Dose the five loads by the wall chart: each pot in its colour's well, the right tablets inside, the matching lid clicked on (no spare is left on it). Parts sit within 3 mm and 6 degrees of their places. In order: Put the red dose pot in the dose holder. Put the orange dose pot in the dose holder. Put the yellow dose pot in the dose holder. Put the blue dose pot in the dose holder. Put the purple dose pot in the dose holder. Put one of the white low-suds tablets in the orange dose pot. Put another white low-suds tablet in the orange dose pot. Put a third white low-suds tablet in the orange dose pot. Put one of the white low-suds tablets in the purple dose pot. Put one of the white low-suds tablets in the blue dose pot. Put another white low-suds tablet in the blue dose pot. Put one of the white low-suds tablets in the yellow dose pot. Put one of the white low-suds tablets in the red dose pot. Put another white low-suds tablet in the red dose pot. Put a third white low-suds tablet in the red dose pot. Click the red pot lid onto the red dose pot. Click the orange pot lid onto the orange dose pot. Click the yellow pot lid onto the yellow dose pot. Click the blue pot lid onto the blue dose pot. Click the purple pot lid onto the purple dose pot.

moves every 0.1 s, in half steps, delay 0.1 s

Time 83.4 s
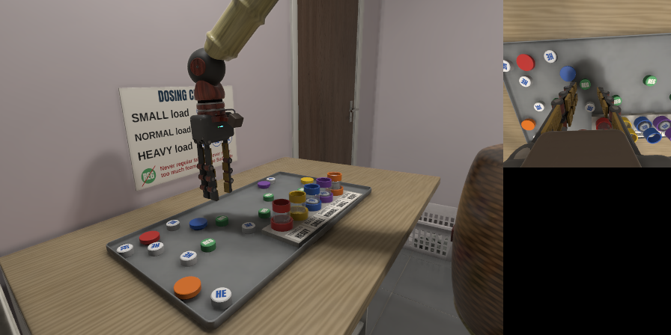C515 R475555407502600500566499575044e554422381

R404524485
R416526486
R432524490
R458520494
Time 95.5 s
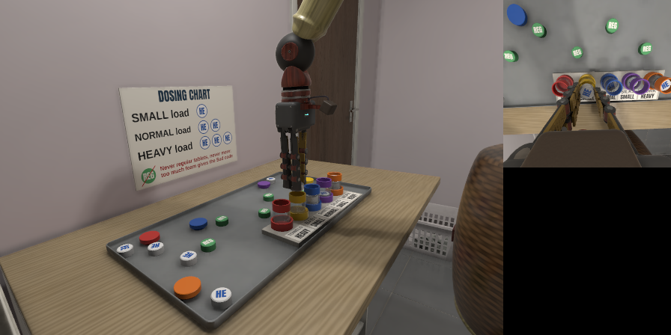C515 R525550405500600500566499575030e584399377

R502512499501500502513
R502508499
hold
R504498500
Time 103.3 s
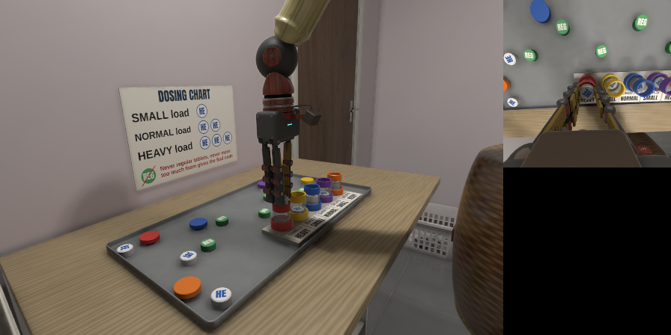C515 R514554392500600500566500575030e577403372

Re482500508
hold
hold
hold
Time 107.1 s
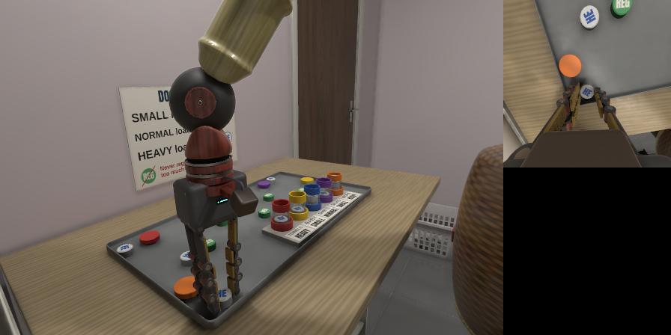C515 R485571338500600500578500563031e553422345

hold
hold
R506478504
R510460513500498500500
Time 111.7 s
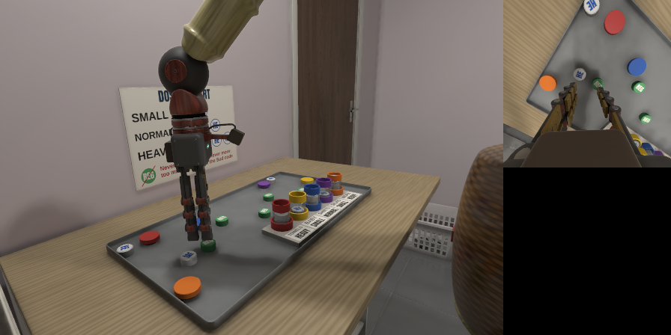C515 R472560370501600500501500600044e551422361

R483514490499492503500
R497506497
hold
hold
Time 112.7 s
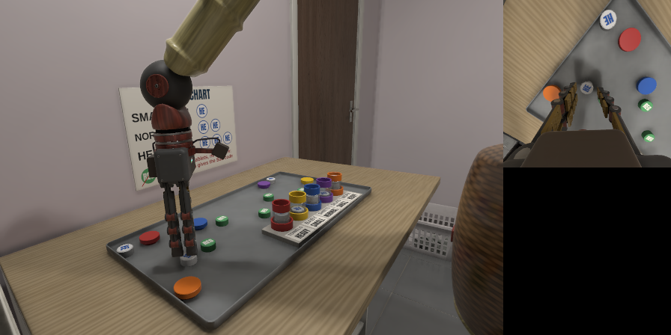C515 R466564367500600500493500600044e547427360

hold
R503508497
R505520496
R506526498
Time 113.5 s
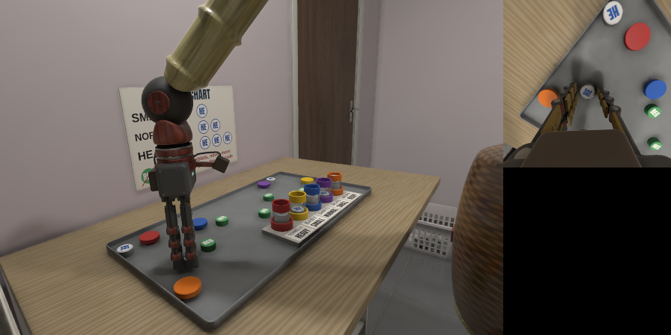C515 R466571366500600500493500600044e545431360

hold
hold
hold
hold
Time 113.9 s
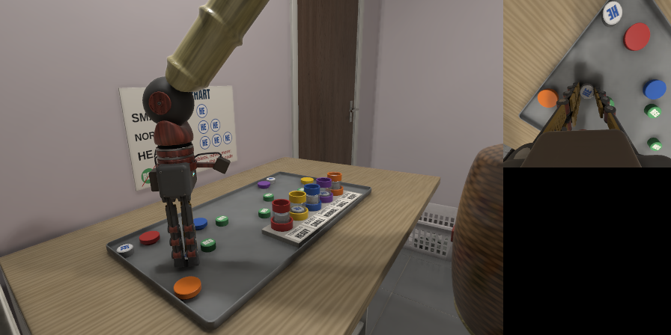C515 R466571366500600500493500600031e545431360

hold
R504478500500500500495
R510460502
R525440513
R547434523
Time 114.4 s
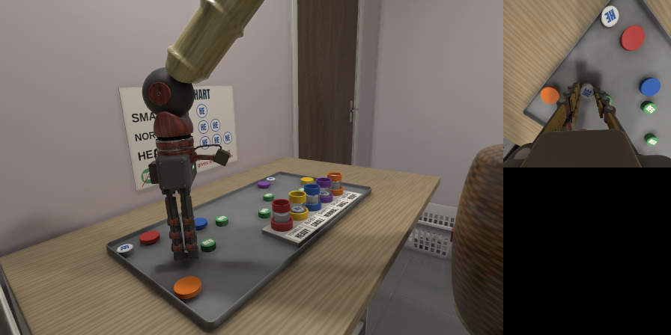C515 R467566367500600500493500600030e547429360

R565436535
R576446541
R583458545
R585464546
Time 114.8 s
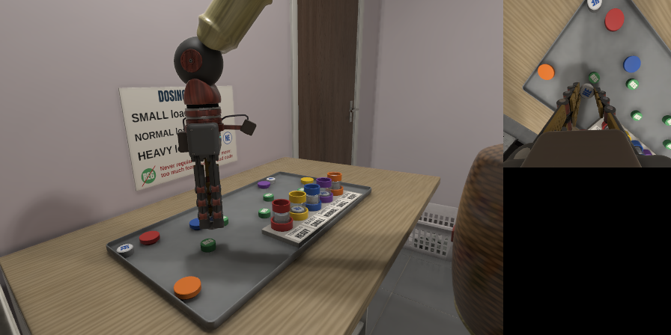C515 R480554374499600500493500600030e557416363

R588472547
R590476548
R590482546
R585484546
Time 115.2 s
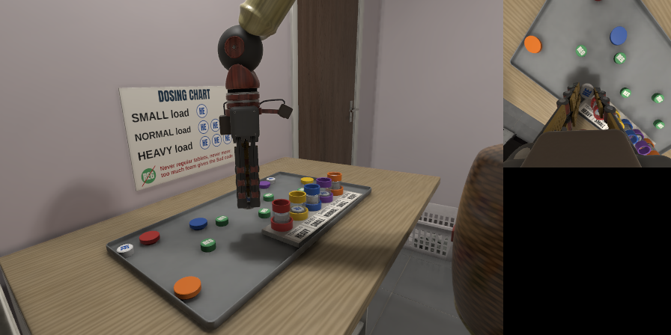C515 R498549384499600500493500600030e569406367

R574492540
R560498533
R539506520
R523508512
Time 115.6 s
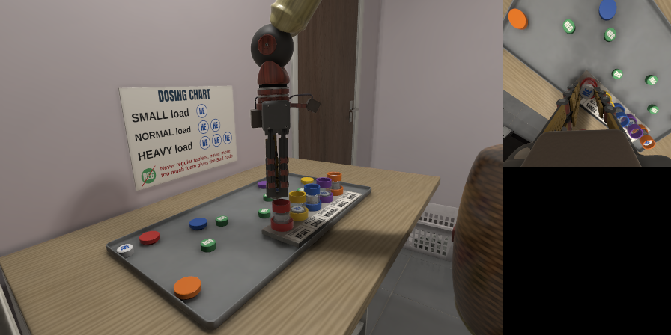C515 R512549392500600500493500600030e578400371

R511504504
hold
hold
hold
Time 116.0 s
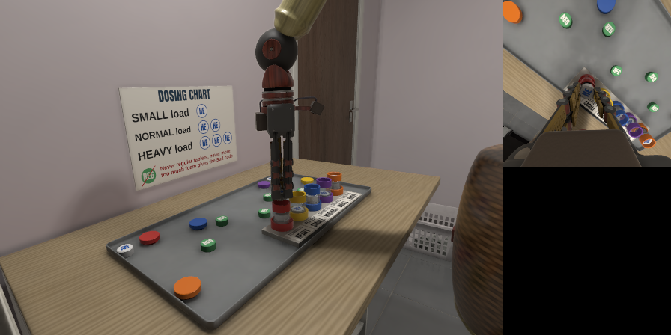C515 R514550393500600500493500600030e578401372

hold
R504504500
R506512499
R506516499
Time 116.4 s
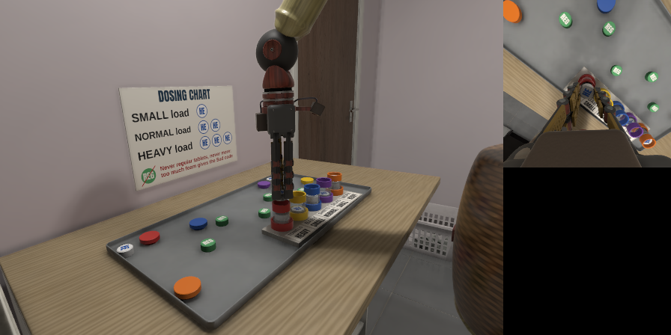C515 R514551393500600500493500600030e578401372

R504512498500500500513
R502506499
R502502499
hold
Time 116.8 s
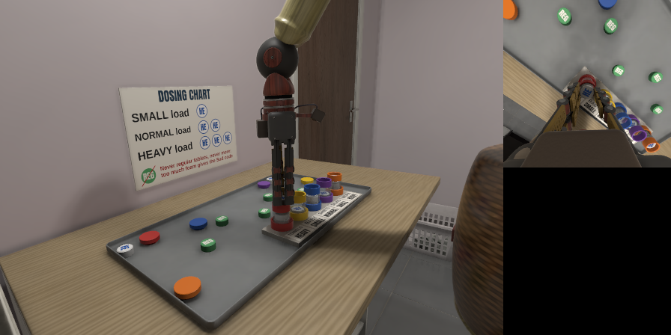C515 R514554392500600500493500600031e576402372

hold
R504496500
hold
hold
hold
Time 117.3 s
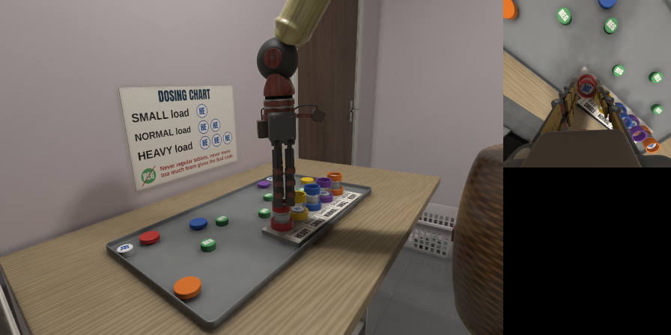C515 R514554392500600500493500600043e576403372

R491482499
R478470499501498502512
R446470497501494502500
R420482495500492500500
R399494493500490500500
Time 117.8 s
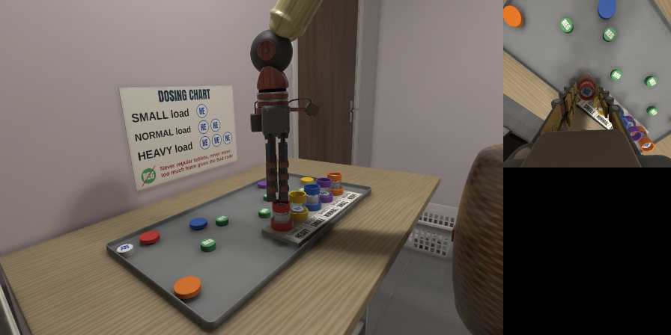C515 R509550392500600501492499600043e576402371

R395502493500490500500
R397506492498488501500
R397508494499488503500
R399510493499490503500
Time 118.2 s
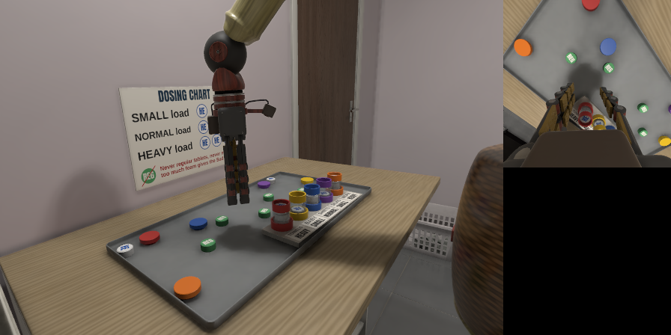C515 R487550391501600500484500599055e563411372

R399514493501490502500
R397518494501490502500
R397522494502490504500
R401524493500490504500
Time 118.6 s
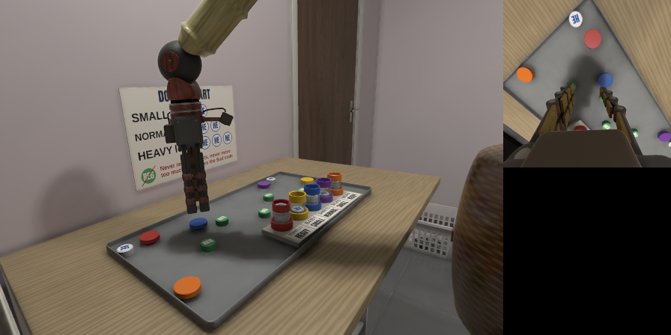C515 R465554390501600500477500597055e549425371

R406526495499490503500
R420528495499490503500
R437528496
R462520497502496504500
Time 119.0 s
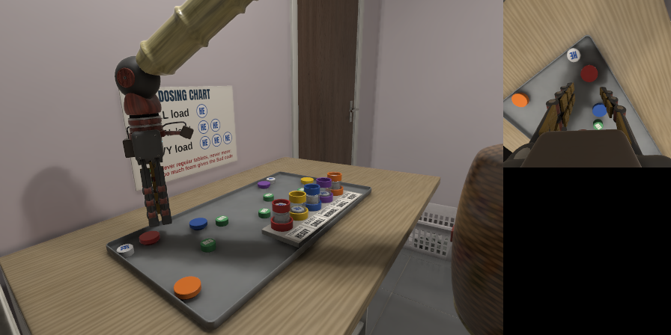C515 R445560389501600500470501595055e538443371

R482514499
R496504500
hold
hold
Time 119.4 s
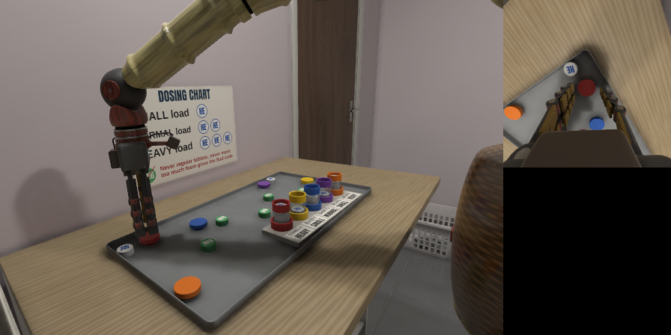C515 R439564388500600500468500595055e534451371

hold
R504512498
R506524498
R507530497
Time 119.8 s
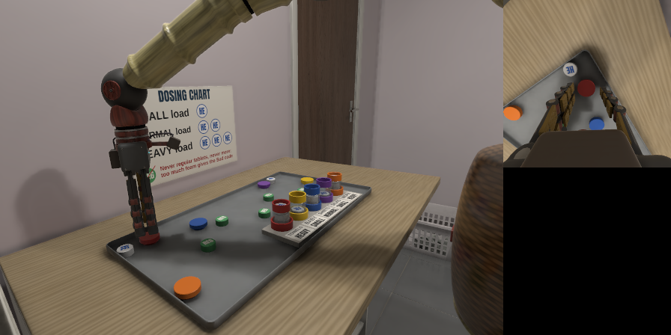C515 R439565388500600500468500595055e534451371

R506524498500500500480
R504514498
R504504500
hold
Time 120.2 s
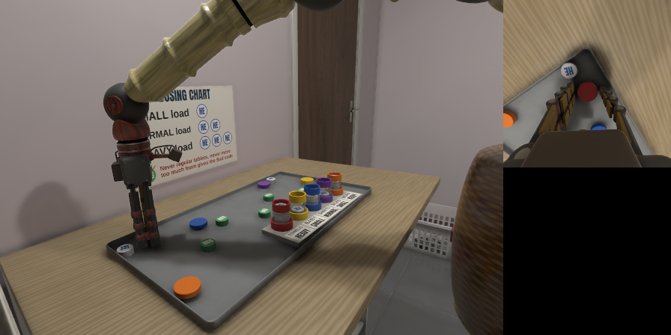C515 R439571388501600500468500595055e533455371

R504496500
hold
hold
hold
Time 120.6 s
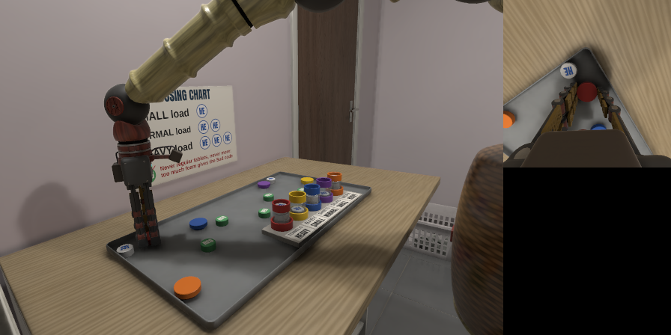C515 R439571388500600500468500595042e533455371

R504496500500500500490
hold
hold
hold
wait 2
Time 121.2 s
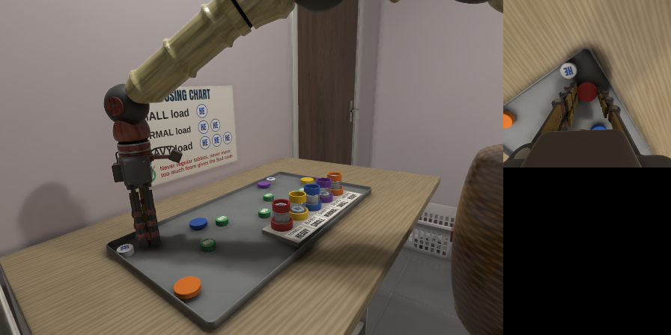C515 R439571388500600500468500595042e533455371

hold
R511478500
R520458500
R546442502
R576442504
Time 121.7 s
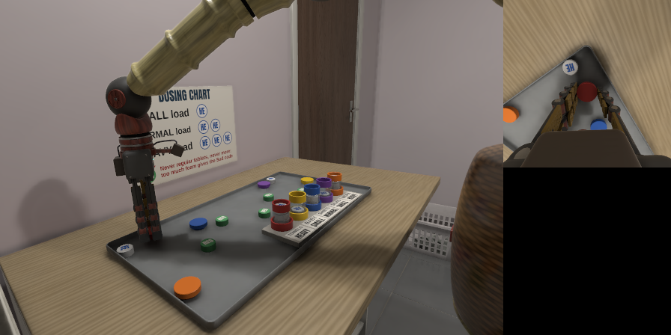C515 R441567388500600500468500595042e534451371

R596448506
R603454506
R607462506499500498500
R608466508
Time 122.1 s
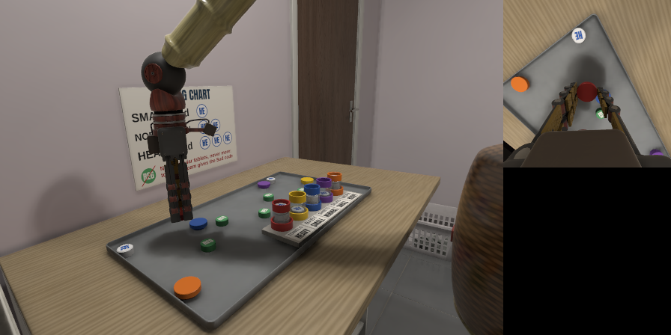C515 R461557389499600500468499595042e546430371

R608468508
R610470507
R610474507
R610478507
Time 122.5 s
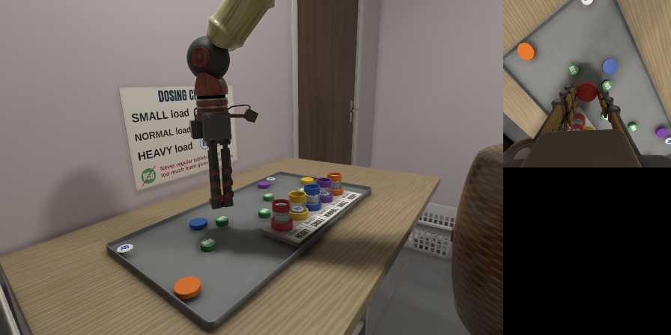C515 R483551391499600500468499595042e559415371

R610480507
R607484506
R595492507
R579498505
